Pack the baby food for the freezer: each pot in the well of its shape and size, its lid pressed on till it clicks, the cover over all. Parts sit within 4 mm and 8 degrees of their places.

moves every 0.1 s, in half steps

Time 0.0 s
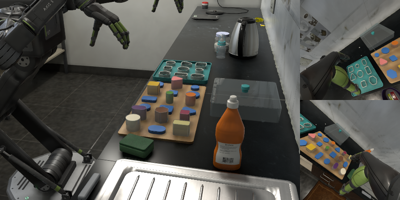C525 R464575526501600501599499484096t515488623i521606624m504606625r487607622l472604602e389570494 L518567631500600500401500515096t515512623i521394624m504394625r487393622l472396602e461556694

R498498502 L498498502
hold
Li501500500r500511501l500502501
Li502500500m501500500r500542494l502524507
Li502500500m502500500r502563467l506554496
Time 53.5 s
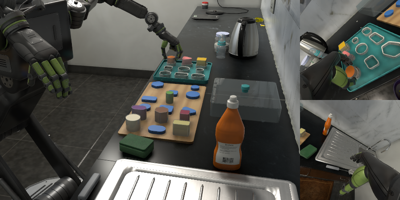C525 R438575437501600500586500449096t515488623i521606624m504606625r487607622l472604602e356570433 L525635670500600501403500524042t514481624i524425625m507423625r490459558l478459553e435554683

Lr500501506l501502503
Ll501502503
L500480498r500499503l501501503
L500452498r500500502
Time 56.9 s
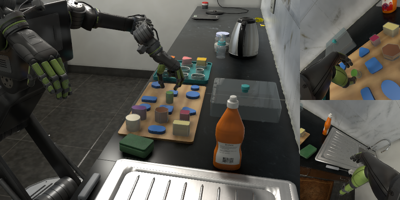C525 R438575436501600500586500449096t515488623i521606624m504606625r487607622l472604602e356571433 L517627556500600501403500524037t515479625i523428625m507427625r490460566l478461560e487588638

hold
hold
L498508502
L499518504498498500500
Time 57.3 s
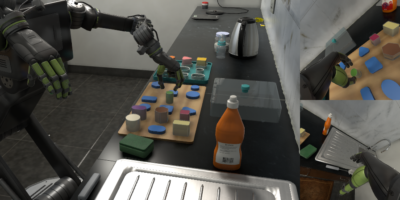C525 R438575436501600500586500449096t515488623i521606624m504606625r487607622l472604602e356571433 L517628557500600501403500524037t515479625i523428625m507427625r490460566l478461560e487588639

L499528504
L498530502
L498526500
L498516500
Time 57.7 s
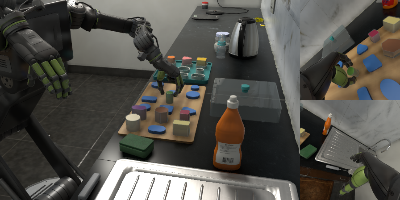C525 R438575436501600500586500449096t515488623i521606624m504606625r487607622l472604602e356571433 L517635557500600500403500523037t515479625i523428625m507427625r490460566l478461560e486590639

L498506502
hold
hold
Lt500493500i500506500m500506500
Lt500497500i500502500m500502500
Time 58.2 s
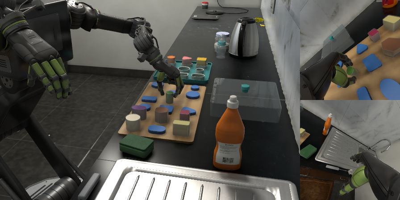C525 R438575436501600500586500449096t515488623i521606624m504606625r487607622l472604602e356571433 L517635557500600500403500523034t515478625i524429625m507428626r490460566l478461560e485591639

Lt501492499i500503500m500504499r500500499l500500499
Lt501487497i500505499m500506498r500500497l501500497
L500494502t501484495i499508498m499508497
L500472502t501486496m499509497r500500497l501499497
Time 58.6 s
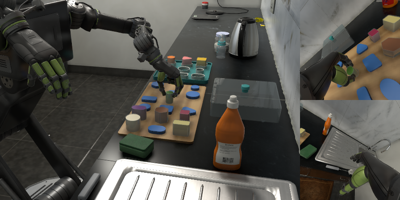C525 R438575436501600500586500449096t515488623i521606624m504606625r487607622l472604602e356571433 L517635557500600500403500523025t515472624i524432625m506431625r490460563l479461557e485591640

L503448510r500500497
L515444536l500500498
L529452567r500500497l500500498e481456555
L540466587l500500498
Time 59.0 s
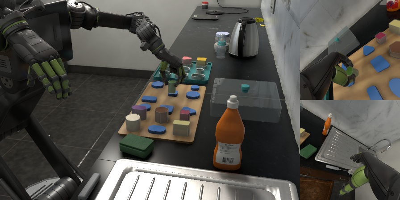C525 R438575436501600501586500449096t515488623i521606624m504606625r487607622l472604602e356571433 L520625564500600500403500523024t516471624i523434625m506431625r490460560l479460554e484584646

L545476593t500487497r500499497l500499498
L546488595
L546494595r500499498l500499498
L545496593
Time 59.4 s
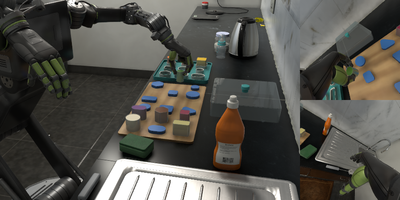C525 R438575436501600500586500449096t515488623i521606624m504606625r487607622l472604602e356571433 L530622584500600500403500523024t516471624i523434625m506431625r490459557l478459552e475577660

L543496593
L544496595r499499499
L546498595
L545498593
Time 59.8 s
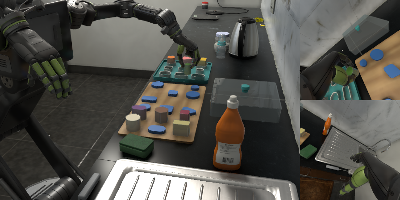C525 R438575436501600500586500449096t515488623i521606624m504606625r487607622l472604602e356571433 L540622604500600500403500523024t516471624i523434625m506431625r490458556l478458551e467571668

L545498593
L544498595502502500500
L544496595t499487496r500499499
L543496593
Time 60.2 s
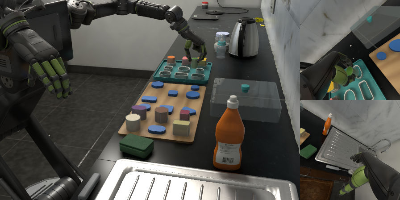C525 R438575436501600500586500449096t515488623i521606624m504606625r487607622l472604602e356571433 L549622622499600501403499524024t516471624i523434625m506431625r490458556l478458551e463568671

L541500589
L534512572
L523526551
L512532527
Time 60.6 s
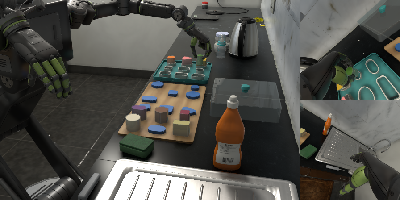C525 R438575436501600500586500449096t515488623i521606624m504606625r487607622l472604602e356571433 L558625640499600501403499524024t515471624i523434625m506431625r490457556l478458551e464569671

L503528510
L498516500
hold
hold
hold
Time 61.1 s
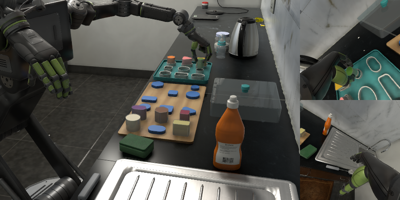C525 R438575436501600500586500449096t515488623i521606624m504606625r487607622l472604602e356571433 L559629642500600501403499524024t515471624i523434625m506431625r490457556l478458551e464570670

hold
L496496499
L495496497
hold
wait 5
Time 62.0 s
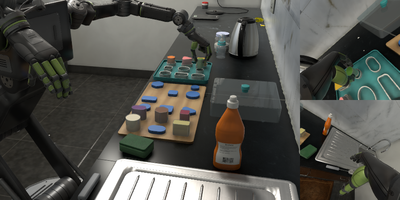C525 R438575436501600500586500449096t515488623i521606624m504606625r487607622l472604602e356571433 L558629641500600501403499524024t515471624i523434625m506431625r490457556l478458551e464570671

L498498500
L496504499500500498500
L494508499
L496508501
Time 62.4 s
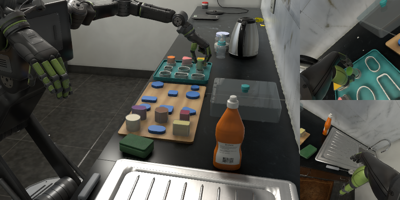C525 R438575436501600500586500449096t515488623i521606624m504606625r487607622l472604602e356571433 L558630641500600501403500524024t515471624i523434625m506431625r490457556l478458551e464570671

L498508500
L498508500
L498508500
L498508498
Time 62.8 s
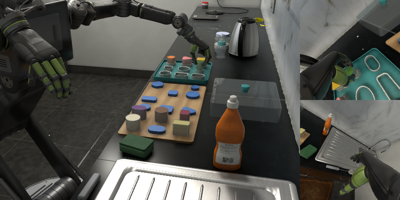C525 R438575436501600500586500449096t515488623i521606624m504606625r487607622l472604602e356571433 L558633641500600501403500524024t515471624i523434625m506431625r490457556l478458551e464570671

L496508499
L496508501
L498506500t500493499i500502500m500505499
L498502498t501500500i500501500m500501500
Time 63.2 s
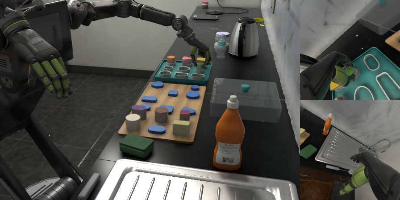C525 R438575436501600500586500449096t515488623i521606624m504606625r487607622l472604602e356571433 L558635641501600501403500524025t514472624i523434625m506431625r490457556l478458551e464571670

Lt500502500i500498500m500498500
Lt500502500i500497500m500497500
hold
Li500500499
Lt500502500i500499500m500502500r500502502l500501502
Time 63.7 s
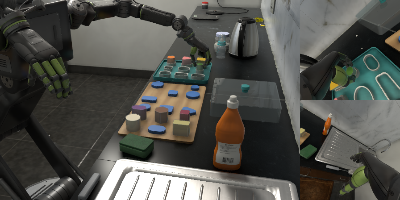C525 R438575436501600500586500449096t515488623i521606624m504606625r487607622l472604602e356571433 L558635641500600501403500524030t515474624i523431625m506428625r490457556l478458551e464571670

Lm500502500r500502506l500501503
Lt500502500r500501504l501503504
Lr500500503l501502503
Lr500500502l501501503
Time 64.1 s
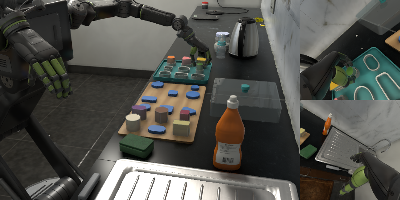C525 R438575436501600500586500449096t515488623i521606624m504606625r487607622l472604602e356571433 L558635641500600501403500524032t514476624i523430625m506429625r490459561l479461555e464571670

L498480500
L498452500r500500502
L493438479r500500502l500499501
L484450440r500500502l500500501
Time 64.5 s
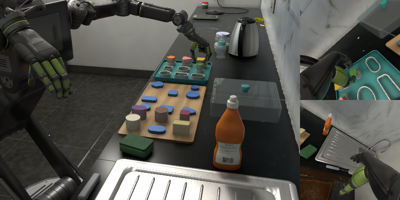C525 R438575437501600500586500449096t515488623i521606624m504606625r487607622l472604602e356571433 L558628640501600501403500524032t514476624i523430625m506430625r490459563l479461557e464569671

L477470408t501505500i500495500m501496500r500500502l500500502
L473486395
L472496389r500500501
L472498389t500501500e531514475
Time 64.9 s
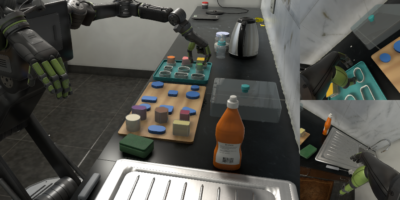C525 R438575436501600500586500449096t515488623i521606624m504606625r487607622l472604602e356571433 L553624618501600501403500524040t515481624i523426625m507426625r490459565l478461559e467572668

L473498391m500499500r500500501e536518467
L473496391e539526460
L471500391e542528454
L473498391
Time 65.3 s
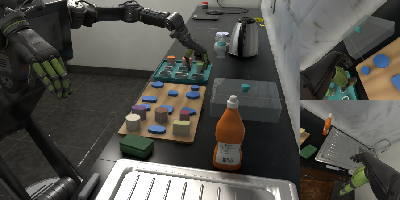C525 R438575436501600500586500449096t515488623i521606624m504606625r487607622l472604602e356570433 L547624595501600501403500524041t515481624i523425625m507425625r490459566l478461559e475576660

L473498391
L471498391
L473498391
L473498391
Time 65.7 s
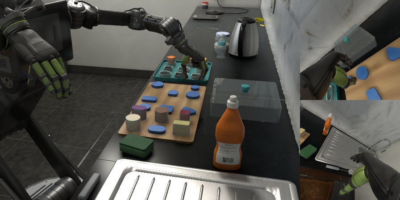C525 R438575436501600500586500449096t515488623i521606624m504606625r487607622l472604602e356571433 L542624571501600501403500524041t515481624i523425625m507425625r490459566l478461559e484583646

L473498393
L471498391e534514408
L471498391
L473498393500500500500
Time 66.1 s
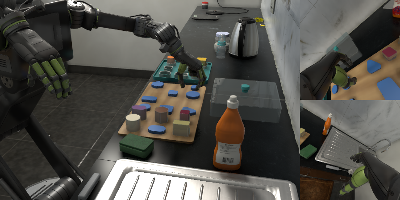C525 R438575436501600500586500449096t515488623i521606624m504606625r487607622l472604602e356570433 L536624547501600501403500524041t515481624i523425625m507425625r490459566l478461559e491586627

L473500393
L473500393
L474500401
L478502416e501496417
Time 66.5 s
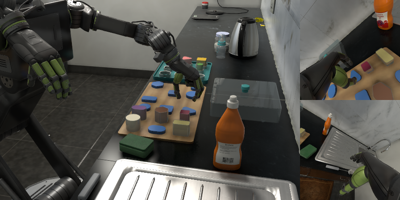C525 R438575436501600500586500449096t515488623i521606624m504606625r487607622l472604602e355570433 L531625527500600501403500524041t515481624i523425625m507425625r490459566l478461559e494589605

L485504439
L489510461498500500500
L493510481
hold
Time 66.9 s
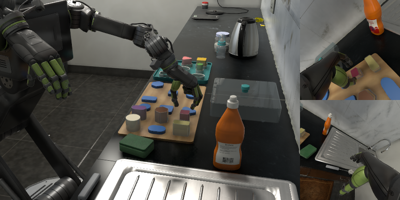C525 R437575436501600501586500449096t515488623i521606624m504606625r487607622l472604602e356571433 L528627514500600501403500524041t515481624i523425625m507425625r490459566l478461559e493589596

L500500502
hold
hold
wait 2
L501500506
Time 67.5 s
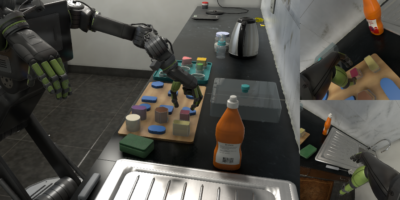C525 R437575436501600501586500449096t515488623i521606624m504606625r487607622l472604602e356571433 L528627514500600501403500524041t515481624i523425625m507425625r490459566l478461559e493589595

hold
hold
hold
L499506504
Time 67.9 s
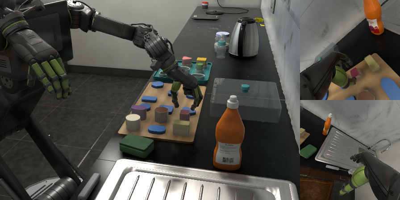C525 R437575436501600501586500449096t515488623i521606624m504606625r487607622l472604602e356571433 L529628514500600501403500524041t515481624i523425625m507425625r490459566l478461559e493589596

L499516504
L501528504
L500532502
L498526502
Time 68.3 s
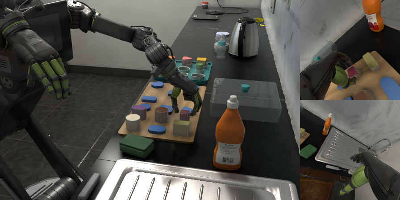C525 R437575436501600500586500449096t515488623i521606624m504606625r487607622l472604602e356571433 L529634515500600501403500524041t515481624i523425625m507425625r490459566l478461559e492592596

L498516502
hold
hold
Lt500494500i500505500m500506500
